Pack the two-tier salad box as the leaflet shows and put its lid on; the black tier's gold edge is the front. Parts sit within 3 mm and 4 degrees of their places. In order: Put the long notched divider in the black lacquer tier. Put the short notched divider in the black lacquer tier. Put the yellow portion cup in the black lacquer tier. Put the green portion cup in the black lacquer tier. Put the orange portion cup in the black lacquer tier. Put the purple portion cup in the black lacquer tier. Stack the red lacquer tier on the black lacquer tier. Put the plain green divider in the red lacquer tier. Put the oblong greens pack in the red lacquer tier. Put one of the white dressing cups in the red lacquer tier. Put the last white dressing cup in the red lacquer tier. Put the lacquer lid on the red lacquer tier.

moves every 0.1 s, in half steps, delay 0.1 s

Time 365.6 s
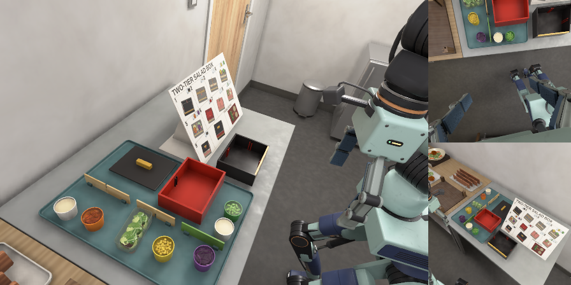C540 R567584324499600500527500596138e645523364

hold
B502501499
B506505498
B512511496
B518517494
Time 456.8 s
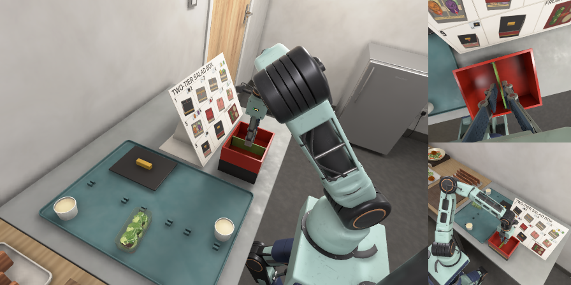C540 R549637423501600501541499591016e536544338

R468474466498506500540e497506459
R444486443500518502540e487520437
R425494423500534502540e483534417
R413504411497544504540e480546409
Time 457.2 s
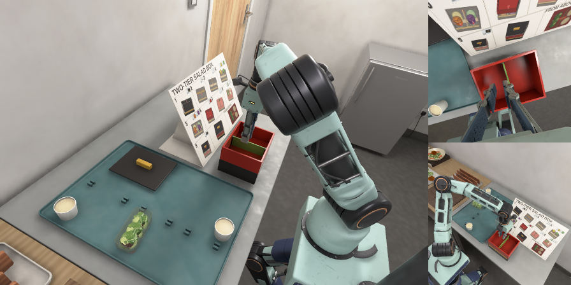C540 R542630416501600500547499588025e535545329

R409510408497552504535e482556409
R409512408497554504500e486560412
R409514408497554506500e493560419
R409516408497554506500e498560424
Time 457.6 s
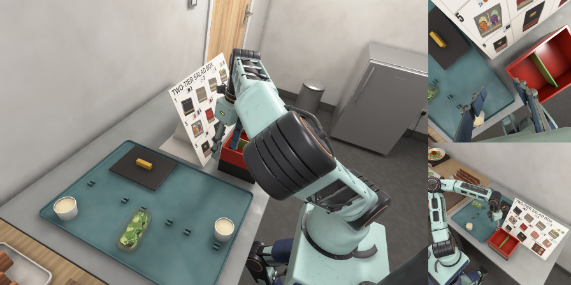C540 R523632396499600500576500565072e531557308

R409518408497554506500e503560429
R409520408495554505500e508558436
R411520408495554505500e511556443
R411520410497554506500e511556449
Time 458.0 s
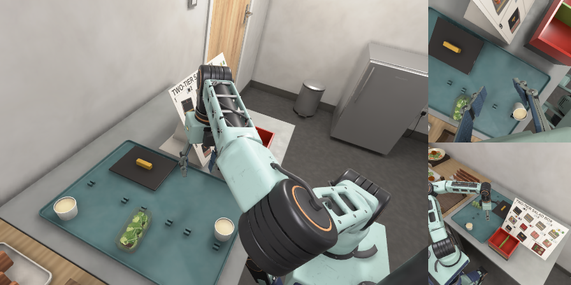C540 R503635376496600501596503529072e531571292

R409522410497554506500e512552456
R409524410497552506500e511548463
R411526410497546506500e510544469
R421524420497530506500e506534481
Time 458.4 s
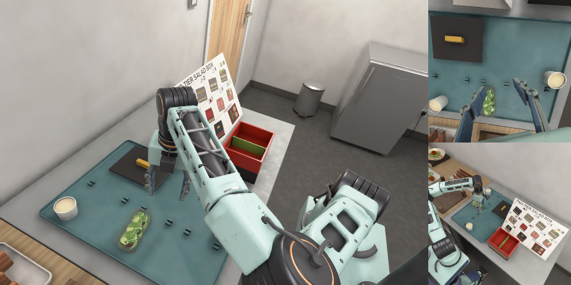C540 R483640357494600502599506490072e534583282

R436522437497516504500e502526488
R455516457
R472510474
R486504489
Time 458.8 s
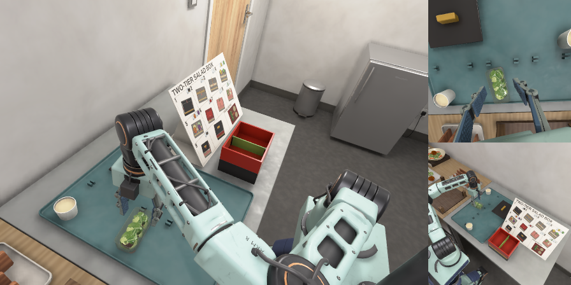C540 R469644343494600503596507474072e534590278

hold
hold
hold
hold
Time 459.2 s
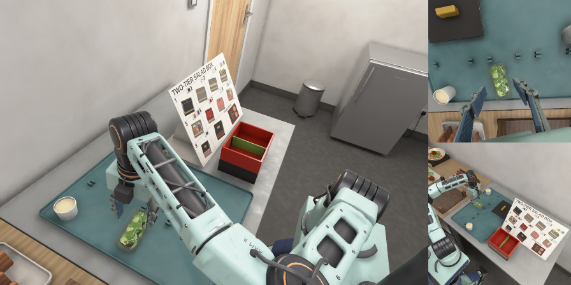C540 R467645342493600502596508474072e534590278

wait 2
R500508500
R498518502
R498528502500502500500
R500534502
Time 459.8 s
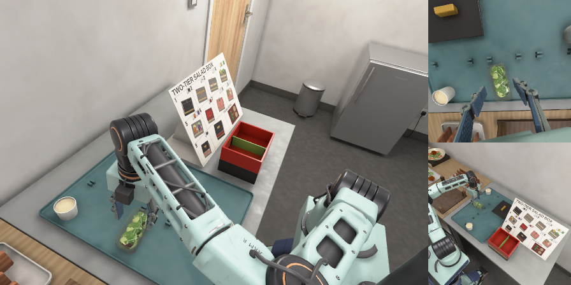C540 R467647342493600502596508475072e534590278

R500530500e499518496
R500520500e499518496
R500508500
hold
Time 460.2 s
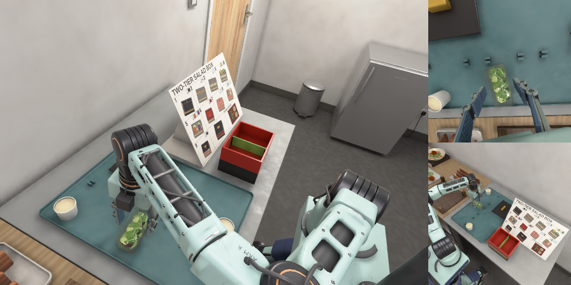C540 R467653342493600502596508474072e534594278

hold
R500500500500500500476
hold
hold
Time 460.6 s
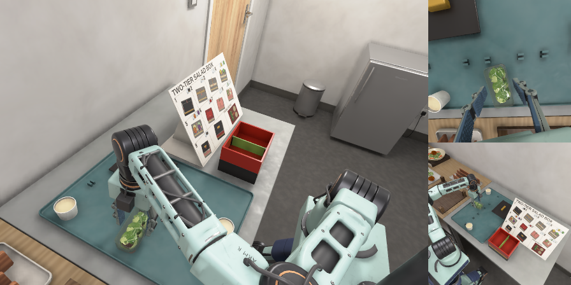C540 R467653342493600502596508474066e534594278

hold
hold
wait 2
R500500500500500500490
hold
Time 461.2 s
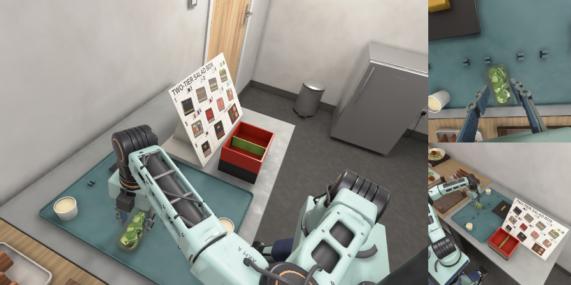C540 R467653342493600502596508474055e534594278

hold
hold
hold
R500486500
R500470500
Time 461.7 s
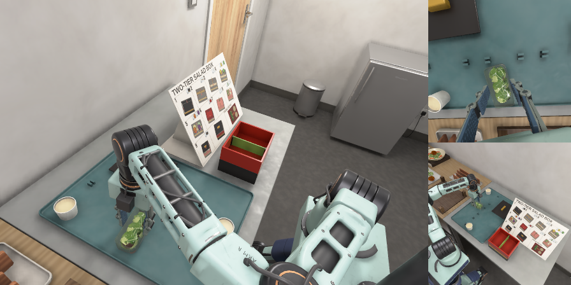C540 R467653342493600502596508474054e534594278

R506454503500498500500
R510446510500494500500e503472507
R521444520500488500500e502470509
R531448530500482500500e502466511
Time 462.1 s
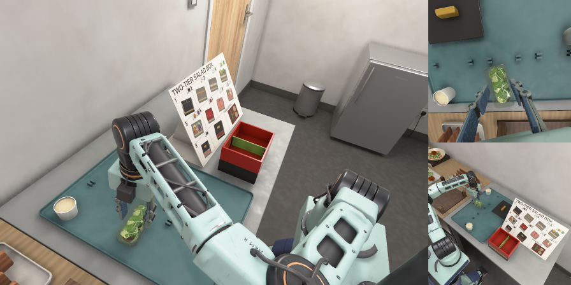C540 R468644343492600502597508476054e534589279

R543452541500474500500e503458515
R555454553500466500500e503456519
R567456565500458500500e502450525
R576462573500452498500e500446531
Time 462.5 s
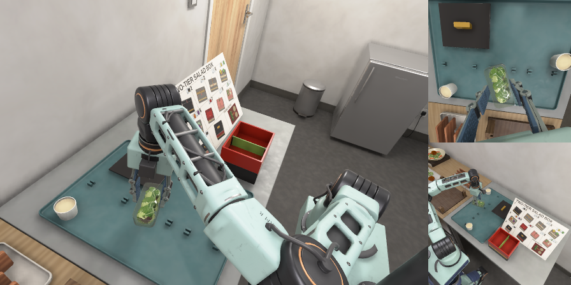C540 R478633351491600500599509495054e535580281

R583468578500450498500e501440539
R586472583502448498500e502440545
R586478583502448498500e501440551
R590482586502448498500e501438559
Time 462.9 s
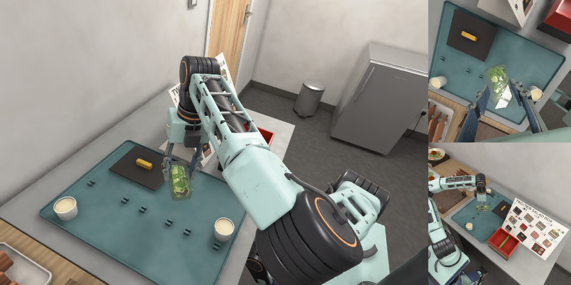C540 R495626368491600496594510532054e536567290

R590486586502448498500e504436566
R588488585502448498500e509436573
R588492585502448498500e514438578
R590494586502448498500e517442584
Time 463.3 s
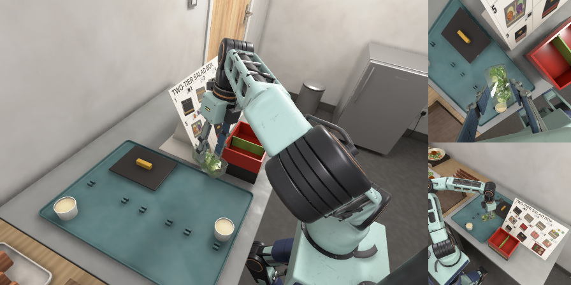C540 R515622386493600493574510566054e538552304

R590496586502450500500e521446585
R586500583502458500500e523454586
R574502573502472498500e519468573
R558502560502486498500e512480557
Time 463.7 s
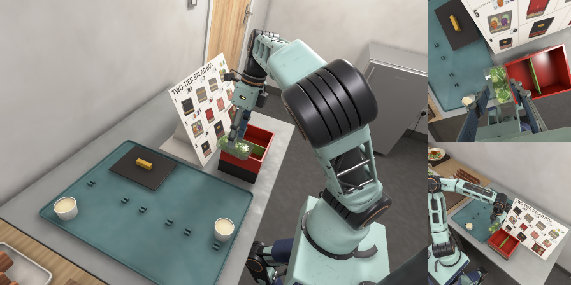C540 R535622404494599491546511588054e543540323

R539502540
R524502525
R510502510
hold
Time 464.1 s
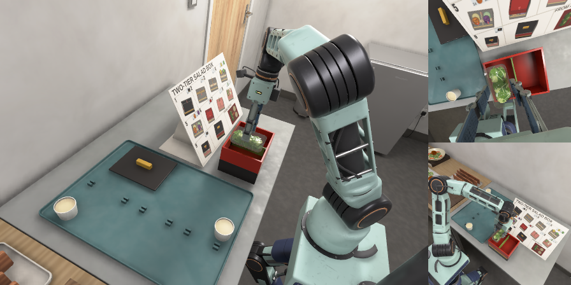C540 R545622413495599491540510591054e545537333

hold
hold
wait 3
R500510502
R502522502500500498500
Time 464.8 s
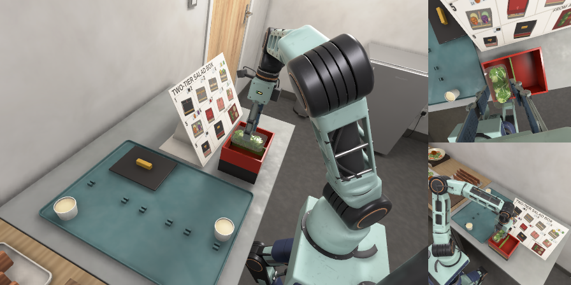C540 R545622414495600491540510591054e545537333

R502534500
R500542500
R500546500e486510510
R500546500e484512509
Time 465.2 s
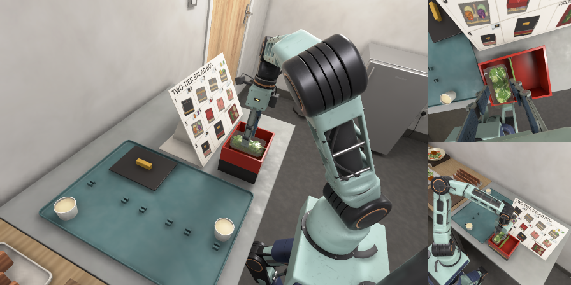C540 R545629414496600491540510591054e543538335

R500536498
R502522500
R500510500
hold
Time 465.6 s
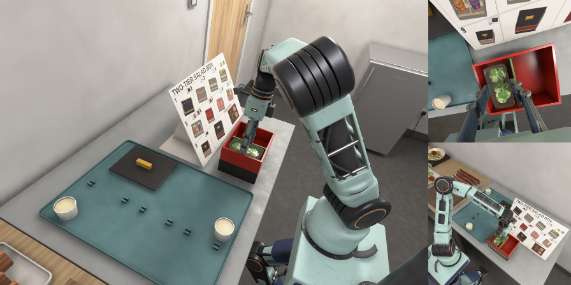C540 R545637414496600491540510591054e541539337

hold
hold
R500500500500500500510
hold
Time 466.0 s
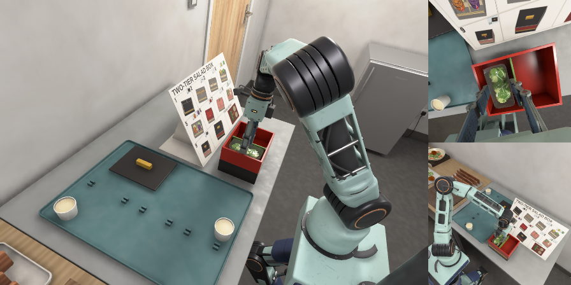C540 R545638414496600491540509591054e541539337

hold
hold
hold
R500500500500500500493
hold
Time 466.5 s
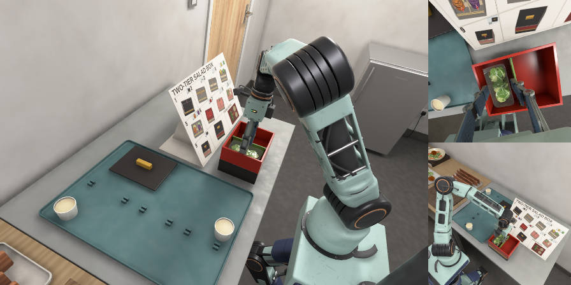C540 R545638414496600491540509591063e541539337

hold
hold
hold
R500502500
R500504500500500500491
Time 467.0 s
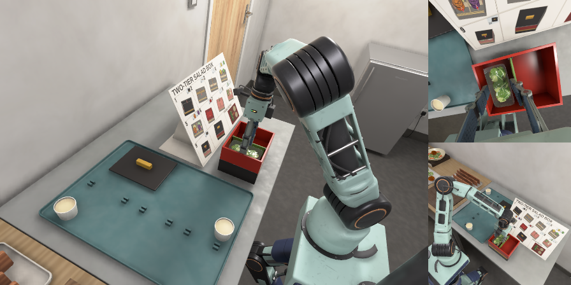C540 R545638414496600491540509591057e541539337

hold
hold
hold
hold
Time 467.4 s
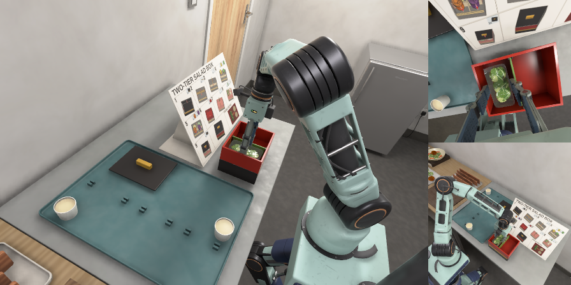C540 R545638414496600491540509591055e541540337

hold
R500502500500500500490
hold
R498502502
hold
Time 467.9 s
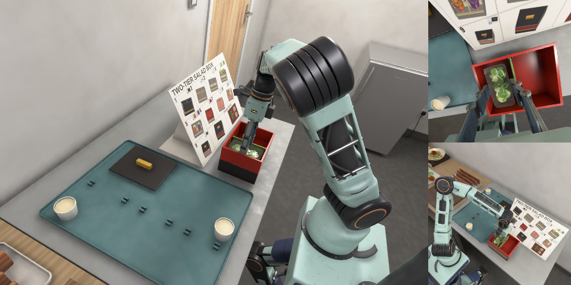C540 R545638414496600491540510591054e541539337

R498502500500500500510
hold
hold
hold
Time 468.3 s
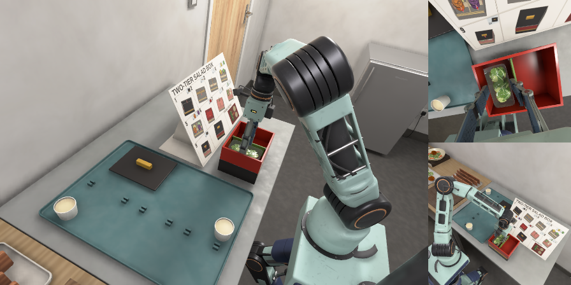C540 R545638414496600491540510591063e541540337

hold
R500500500500500500492
hold
hold
hold
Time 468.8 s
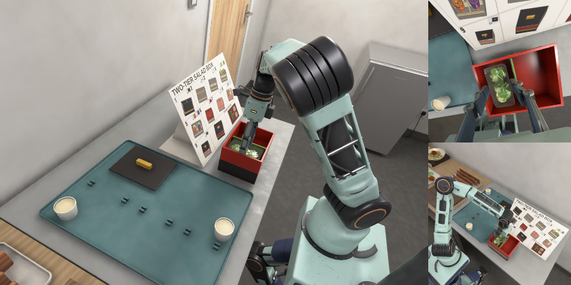C540 R545638414496600491540510591057e541540337

hold
R500488500
R498474500
R499464496
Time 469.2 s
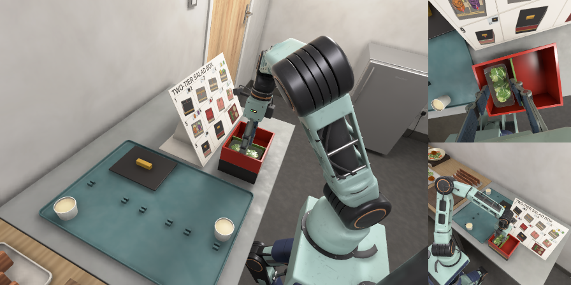C540 R545637414496600491540510591057e541539337

R498462487e507496473
R490470464502500498500e506502448
R483486438504500499513e508508422
R478502410507500497500e508520392
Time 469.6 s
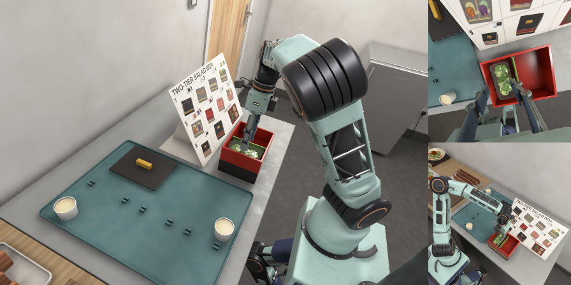C540 R544630410496600492540509591057e543538330

R475514394507500495500e510538370
R475524385509500496500e517552365
R475528385509500496500e527562365
R475530385507500495500e538570371
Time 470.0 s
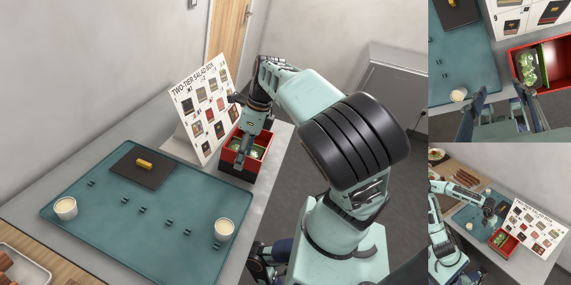C540 R538632388499600499541502591070e546546303

R474532387507500495500e549576381
R474534389507500495500e559578391
R475534394507500495500e566574408
R479530407e560562430
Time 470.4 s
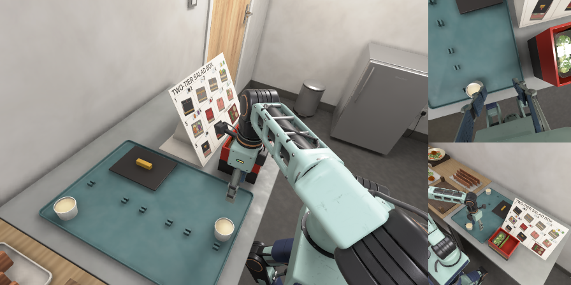C540 R532639364503600507541493591070e556563275

R483524426500500500500
R489518451
R492512468498500500500
R495506485
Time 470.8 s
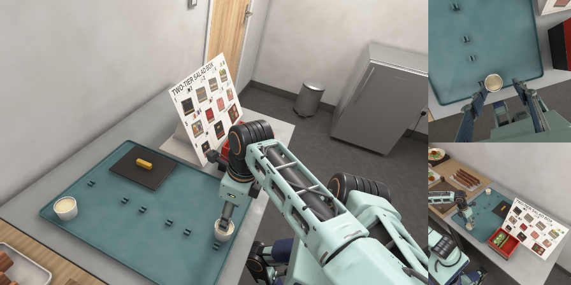C540 R528644347504599510540489591070e568575263

hold
hold
hold
hold
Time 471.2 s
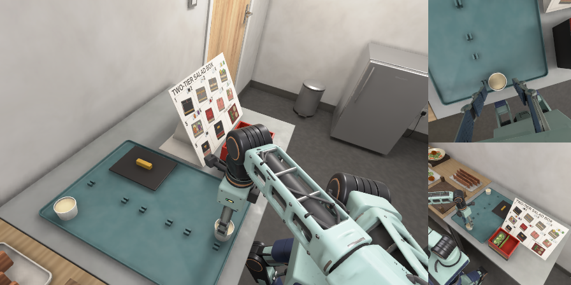C540 R528645345504600509541490591070e569575262

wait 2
R498506500
R494516501
R494528501
R498534502
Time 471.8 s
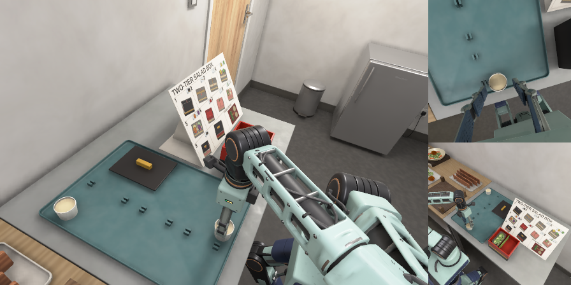C540 R527647346504600509540490591069e568575263

R500528500
R500518500e495514495
R500510500e496510497
hold
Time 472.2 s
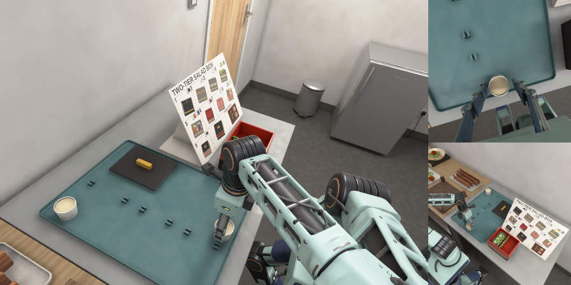C540 R527652346504600509540490591070e566577262

hold
R500498500500500500476
hold
hold
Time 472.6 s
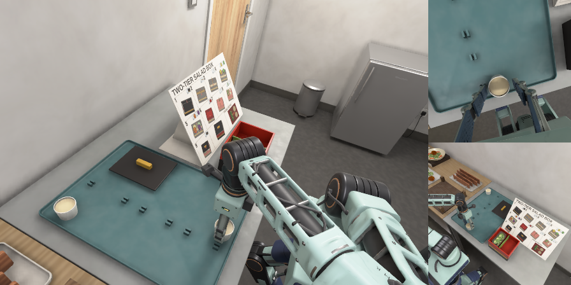C540 R527653346504600509540490591068e566578262

hold
hold
hold
hold
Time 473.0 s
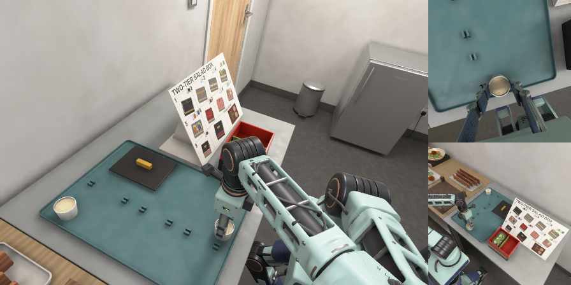C540 R527653346504600509540490591053e566578262

R500500500500500500490
hold
hold
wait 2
R500486500
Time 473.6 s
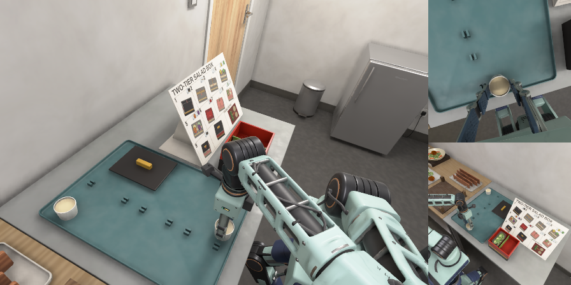C540 R527653346504600509540490591053e566578262

R500470500
R501456506
R503446515
R505442527e487476516
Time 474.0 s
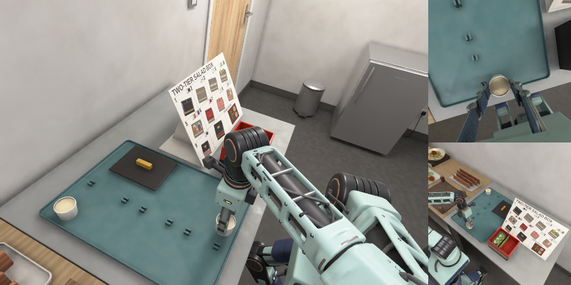C540 R527645347504600509540490591053e568575263

R509444540
R512450557502500498500
R515452572
R518458589
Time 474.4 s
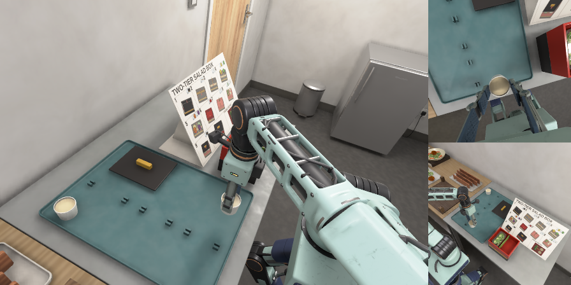C540 R529633357504599509540490591053e563568268

R519462603502500498500e446448569
R522468612e445450579
R523472616504500499500e449450588
R525478619e456450596
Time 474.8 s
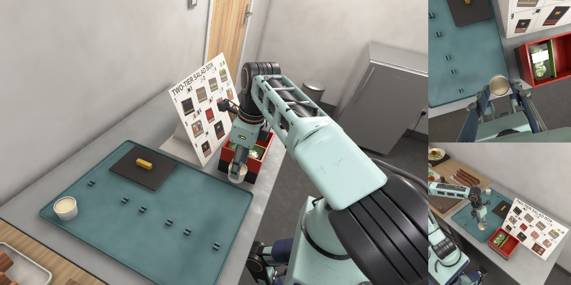C540 R534625379505599509540490591053e553555285

R526484621e463452601
R526490621504500499500e470458604
R524492622e476466607
R522496620e482472609
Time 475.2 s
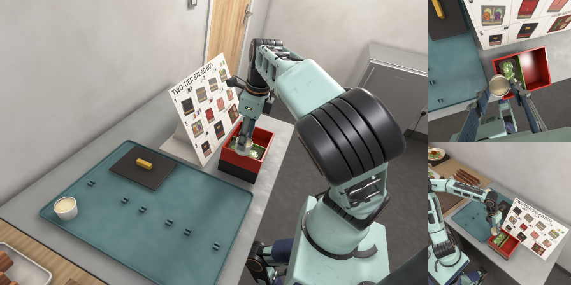C540 R541622406505599510540489591053e544544308

R523498616504500501500e484480607
R520502601e487490591
R514504580
R510504557
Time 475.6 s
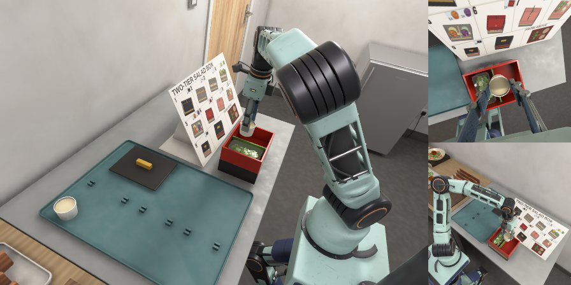C540 R546622429505599511540488591053e541539332

R506504534
R500504512
hold
R498500500
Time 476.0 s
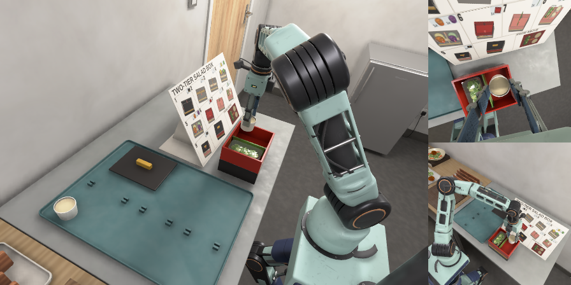C540 R547623436505599512540487591053e541539340

hold
hold
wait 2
R500510502500500498500
R500522502
